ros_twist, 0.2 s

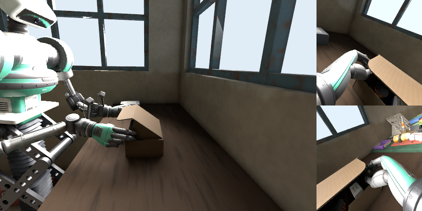R 479 -133 90, 84 37 -40, 47 -86 20, 10, tips 16 36 124, 26 64 127, 7 58 125, -10 42 56, -22 41 51. L 490 75 96, 86 -33 -40, -43 -88 -21, 0, tips 15 -46 123, 23 -63 125, 6 -59 124, -10 -43 55, -22 -42 51. Base. Camera 554 -697 360, 6 97 -25, 100 -5 2

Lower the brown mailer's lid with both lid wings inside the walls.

right_twist: {linear: {x: -0.075, y: -0.074, z: 0.011}, angular: {x: 0.01, y: 0.27, z: 0.21}}
right_gripper: {position: 0.034}
right_thumb: {thumb_x: -0.003, thumb_y: -0.060, thumb_z: 0.001}
right_index: {index_x: -0.005, index_y: 0.054, index_z: -0.008}
right_middle: {middle_x: 0.000, middle_y: 0.059, middle_z: 0.000}
right_ring: {ring_x: 0.000, ring_y: 0.000, ring_z: 0.015}
right_little: {little_x: 0.002, little_y: -0.009, little_z: 0.022}
left_twist: {linear: {x: 0.002, y: 0.008, z: -0.003}, angular: {x: 0.00, y: 0.00, z: 0.00}}
left_gripper: {position: 0.000}
left_thumb: {thumb_x: 0.000, thumb_y: 0.000, thumb_z: 0.000}
left_index: {index_x: 0.000, index_y: 0.000, index_z: 0.000}
left_middle: {middle_x: 0.005, middle_y: -0.007, middle_z: 0.006}
left_ring: {ring_x: 0.000, ring_y: 0.000, ring_z: 0.000}
left_little: {little_x: 0.000, little_y: 0.000, little_z: 0.000}
cmd_vel: {linear: {x: 0.000, y: 0.000}, angular: {z: 0.00}}
